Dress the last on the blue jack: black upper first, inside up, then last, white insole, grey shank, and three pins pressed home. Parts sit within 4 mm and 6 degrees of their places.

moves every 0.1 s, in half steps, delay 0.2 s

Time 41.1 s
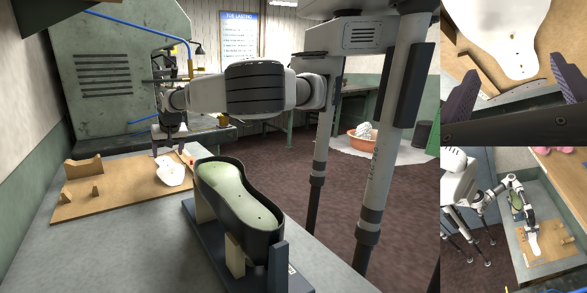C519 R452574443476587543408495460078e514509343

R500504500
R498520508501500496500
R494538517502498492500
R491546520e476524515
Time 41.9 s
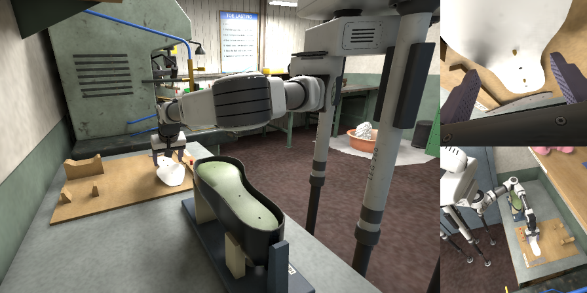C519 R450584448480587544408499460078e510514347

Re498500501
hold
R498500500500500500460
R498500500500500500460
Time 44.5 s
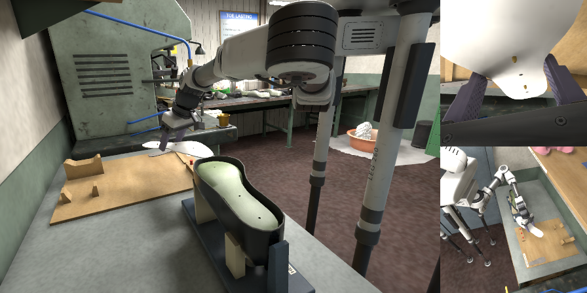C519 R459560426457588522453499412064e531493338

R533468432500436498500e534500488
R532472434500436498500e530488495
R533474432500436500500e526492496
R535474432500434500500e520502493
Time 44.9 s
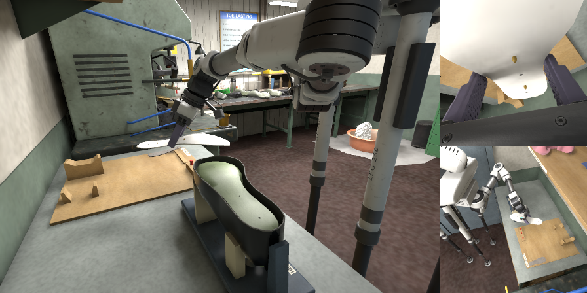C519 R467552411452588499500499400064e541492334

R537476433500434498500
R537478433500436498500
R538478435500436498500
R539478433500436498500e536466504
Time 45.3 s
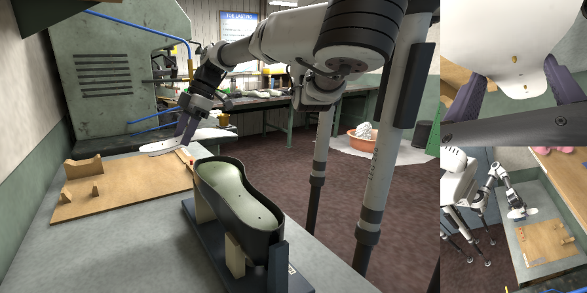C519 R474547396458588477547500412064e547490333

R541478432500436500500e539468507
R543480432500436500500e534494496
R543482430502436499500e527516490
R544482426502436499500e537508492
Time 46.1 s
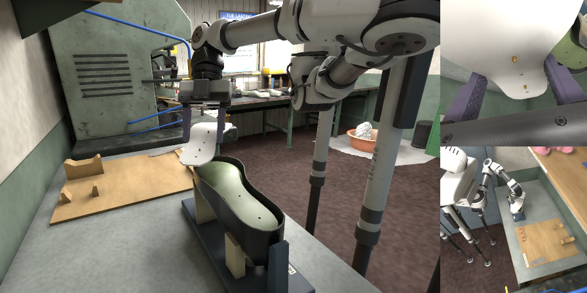C519 R492538366494589454599500488064e563485333

R547516425500450500500e550502504
R536528443500462498500e535506500
R522538468500478498500e518498502
R507538487500490500500e506496501
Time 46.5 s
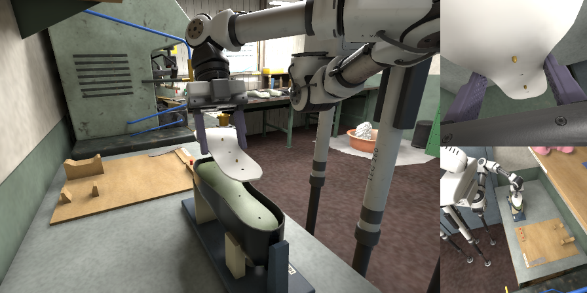C519 R504538349514589456595500531064e576485334

R500522498500496502500
hold
R500500502500500500500
hold
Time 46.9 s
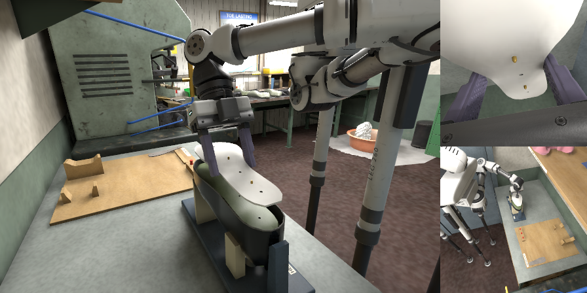C519 R507545344519589458591500542064e578485334

R500502500
R500510500
R498520500500500498500
R498524500
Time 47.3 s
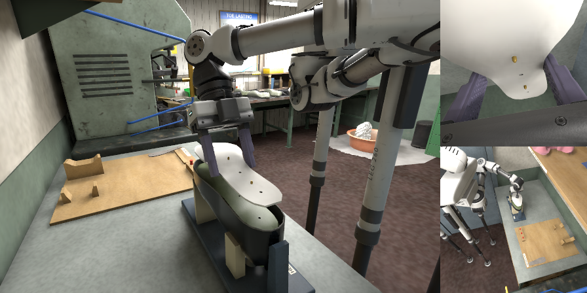C519 R507545344520589458591500542064e578485334

R500522500
R500516500
R500512500
hold
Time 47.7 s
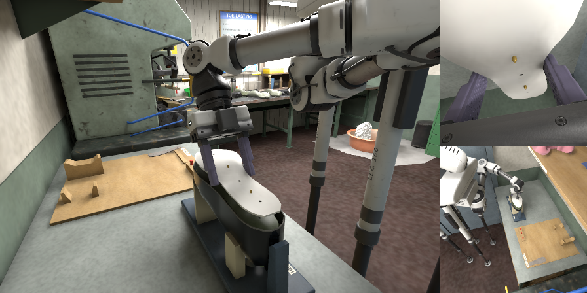C519 R506550344520589458591499542064e576487333

R500502500
hold
hold
R500500500500500500511
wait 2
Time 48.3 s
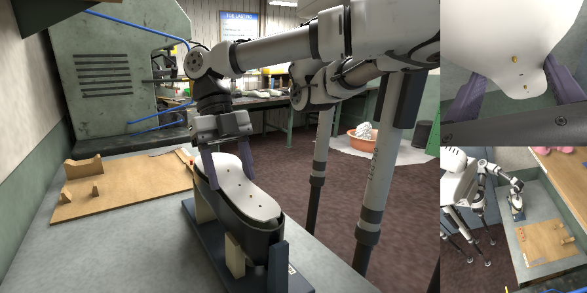C519 R506552344520589458591499542064e576488332

hold
hold
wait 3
R500480500500500500460
R499458504500500500460
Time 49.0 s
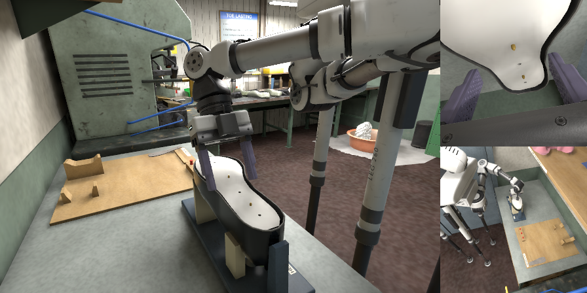C519 R506552344520589458591499542075e576488332

R492448517500500500460
R484450533e472488504
R472462555500500498460e441502496
R462478573500500500460e422500498
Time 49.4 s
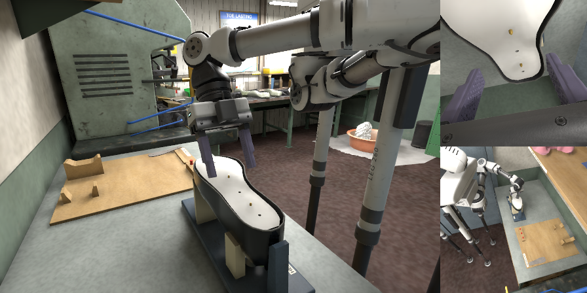C519 R506544346520589458591499542063e576485333

R458496580500500500465e414490506
R463514578
R472530559
R481540539e452494511
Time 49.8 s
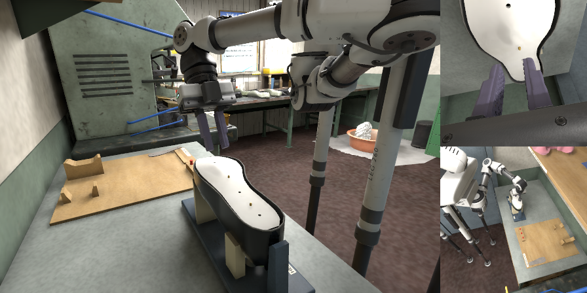C519 R498539360520589458591499542015e561484334

R489538520e475492509
R496530507
R500518502
hold
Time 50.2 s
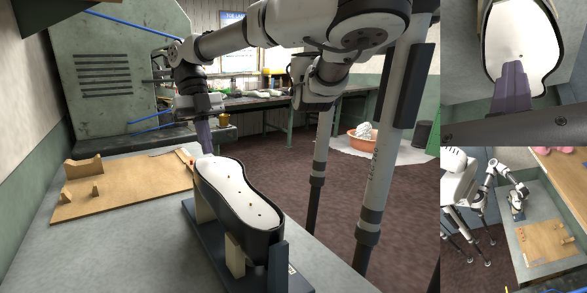C519 R494546369521588458591499542000e550483336

hold
R500500500
hold
R500504500
R500506500
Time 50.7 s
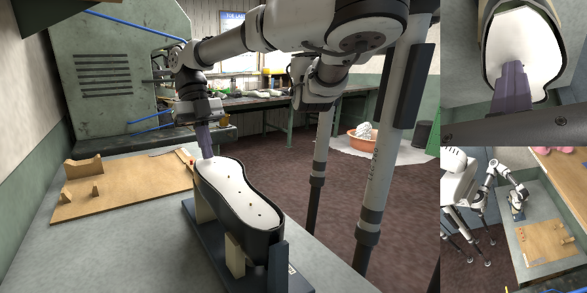C519 R494549370520589458591499542000e549484336

R500506500
R500504500
R502502499
R502502499
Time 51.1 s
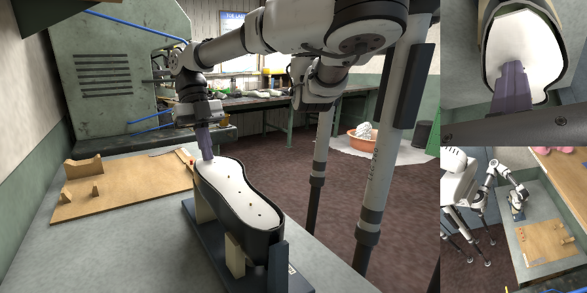C519 R494550370521589458591499542000e549484335

R502504499
R502504500
R500506500
R500506500
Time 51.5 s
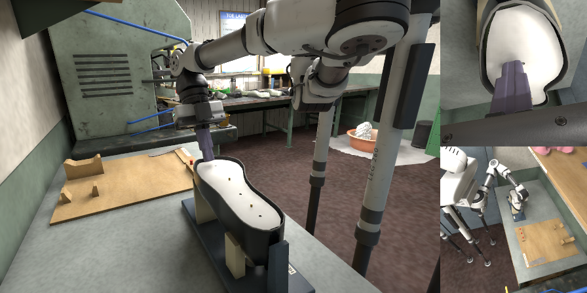C519 R494550369520589458591499542000e549485335

R500506500
R500506500
hold
R500502500
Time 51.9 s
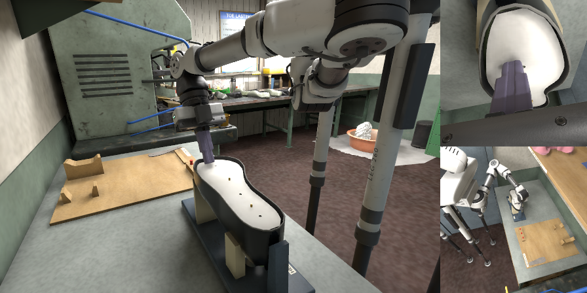C519 R494552369520589458591499542000e549485335

hold
hold
R495478513
R487458528502504500537
R475458554503512503500
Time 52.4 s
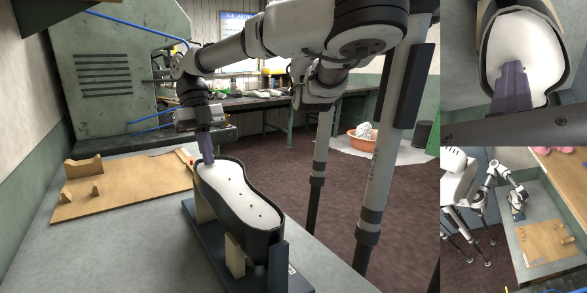C519 R494552370521589458591499542000e549485335

R463472579507518504500
R455488600510526502500e421492530
R451498612514532503500e414500535
R450506616516538504500e413510537
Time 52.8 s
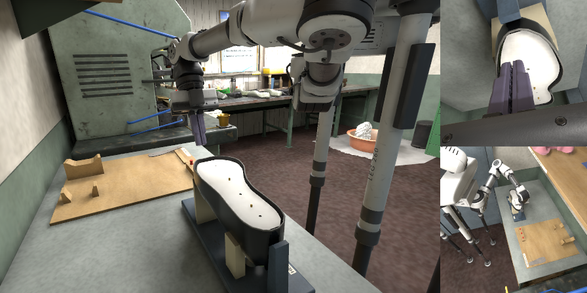C519 R488544383515590460595499532009e541482338

R449512617518542504500e415518539
R449516617518544502500
R449518617520546501500
R451522618521548499500
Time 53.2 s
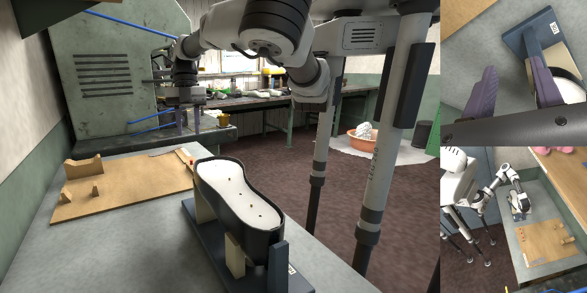C519 R477545408502595468600499504037e522484347

R454522616521550499500e428538551
R454524616521550497500e431540558
R456526617520550494500e435542558
R456530617520550493500e435550567
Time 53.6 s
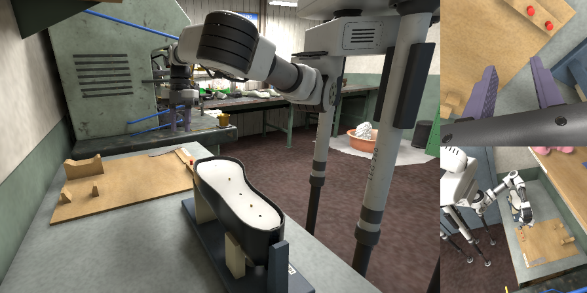C519 R467550433494598483595500468037e504491358

R458532615519548490500e440550572
R459536613517546490500e444548579
R461538612515544489500e448548588
R462540608513540489500e456546588
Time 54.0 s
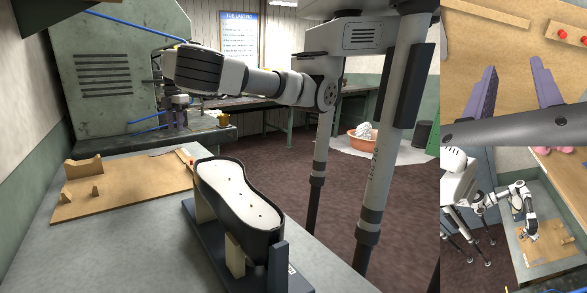C519 R458556459498600499577501437037e490501373

R465544603511534490500e464542590
R470546590508528494500
R477548573505522495500
R485548546503514497500
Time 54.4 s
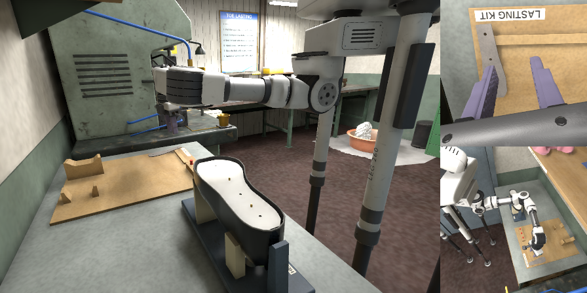C519 R450564482507600507557502418037e480510392

R492542523502508499500
R498524508
R500510502
hold
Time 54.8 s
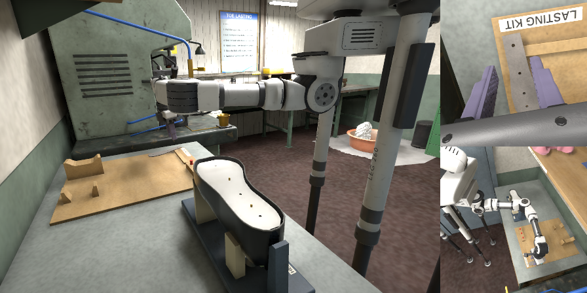C519 R447573491510599508548502412037e477518404

hold
R504522499502500499500
R508542500504502499500e501518488
R508548500
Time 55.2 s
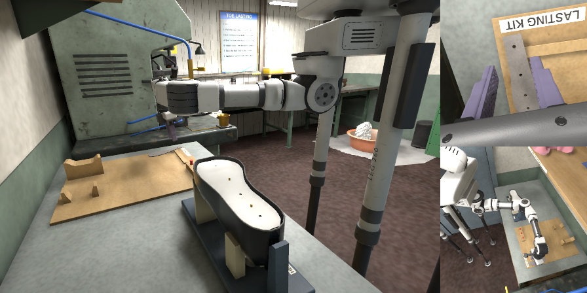C519 R447574491510599508548503413037e477518404

R506536501
R503520503
hold
R500500500
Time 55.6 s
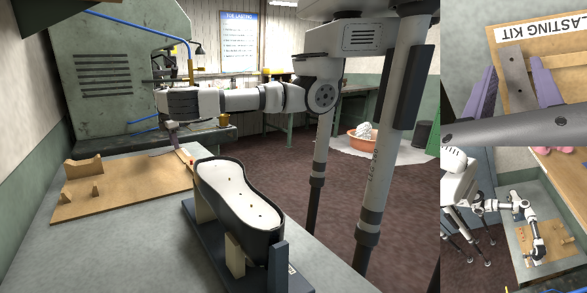C519 R449583491511599510548504412037e478523403

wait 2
R500504500
R500508500
R500510500
R502510500
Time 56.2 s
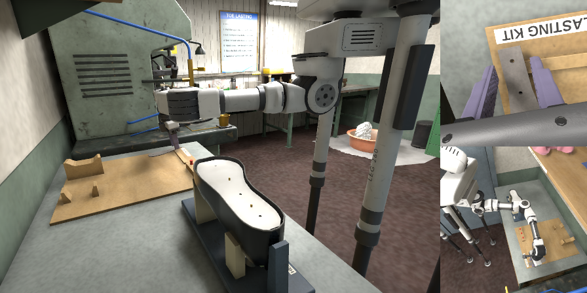C519 R449584491511599510548504412037e478523403

hold
R500500500
hold
hold
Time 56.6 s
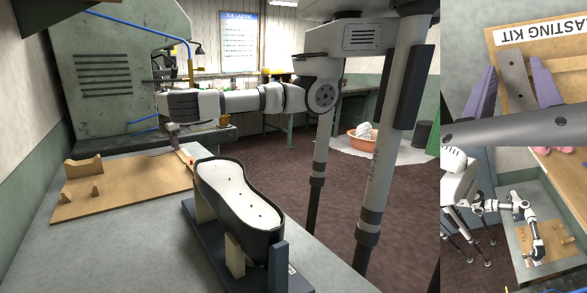C519 R449585491511599510548504412037e478524403

hold
hold
hold
R500500500500500500463
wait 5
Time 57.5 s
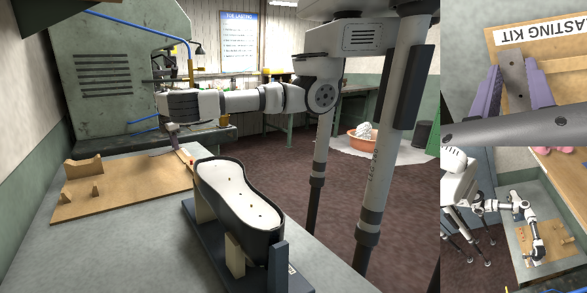C519 R449585491511599510548504412027e478524403

R500480500
R500458498
R507442481502494500500
R516436461500488500500
R525436440500484498500e515462436
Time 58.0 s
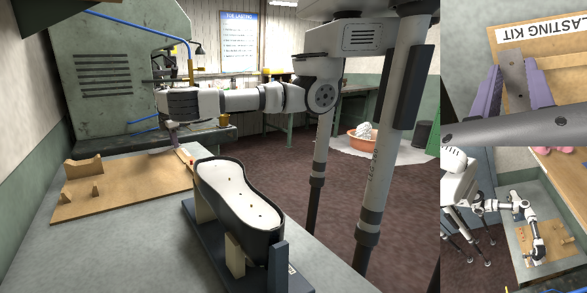C519 R449581491510599510548504412026e478522402

R531440421500480498500
R534446409500476498500
R537452406499474498500
R539458406499472498500e547476408
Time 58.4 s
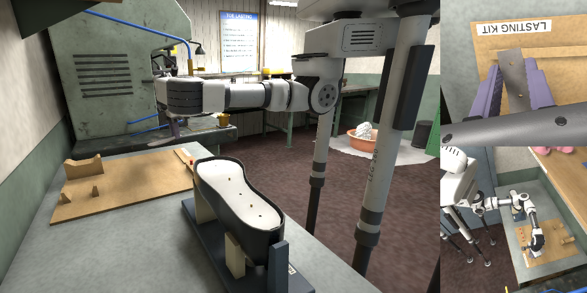C519 R454568479509599512558504418026e481515388

R539460404499470498500e555474406
R538462402499468498500e563478406
R538466400500468498500e571484410
R538468400500466498500e578486414
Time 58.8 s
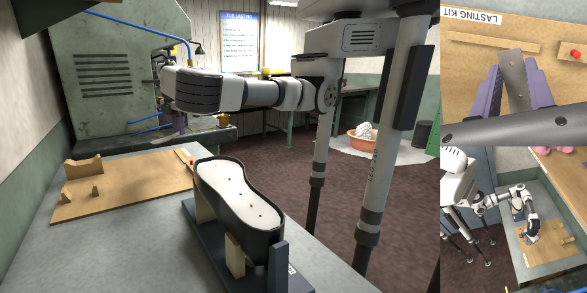C519 R462558459507599513573504432026e491510368

R540468401499464498500e583486421
R540470401499464498500e590488425
R538472400500464498500e597494429
R539474398500464498500e601496438
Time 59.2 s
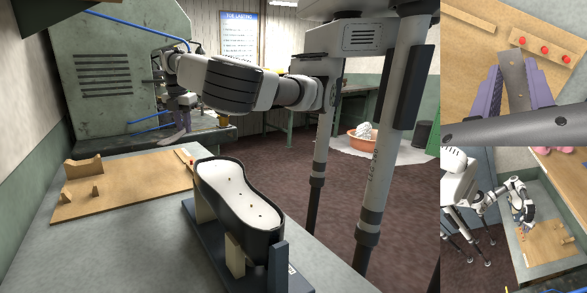C519 R471551437505599515588503453026e508507349

R541476399501464496500e608496444
R541476399501464496500
R539478398500466498500
R541480399500466498500
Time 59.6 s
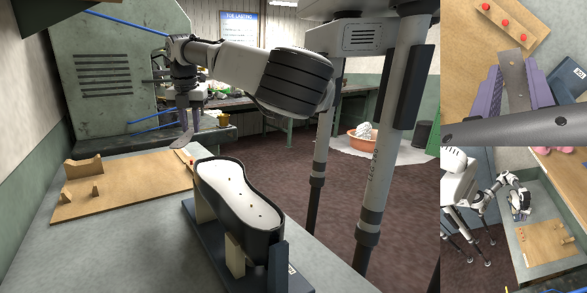C519 R480545416502599516598502478026e530506335

R541482399499466498500
R541484397499468498500
R541486397500470498500e616490495
R539490396500470498500e618472505
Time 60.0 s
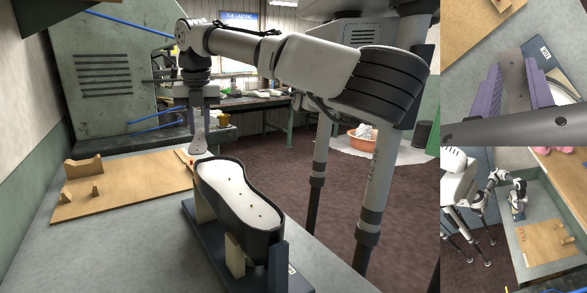C519 R488541394499599517600501504026e555508328

R541494397500472500500e606488511
R541500399500476500500e590512511
R538508400500478500500e582500518
R535520414499482498500e572488519
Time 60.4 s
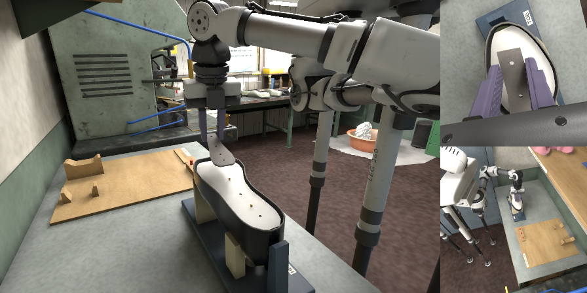C519 R497539372496598517596500526026e579506328

R529530431499486498500e554498515
R516538461500490500500
R506538485
R500524498
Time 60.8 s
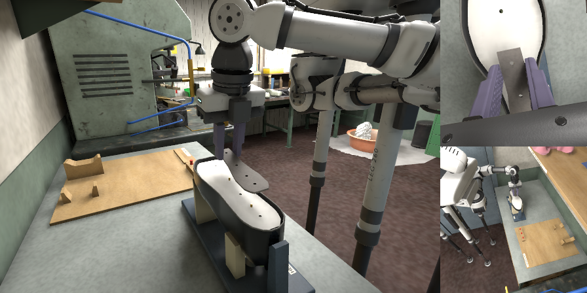C519 R505542353494598516592499539026e595507331

hold
hold
hold
R500510500
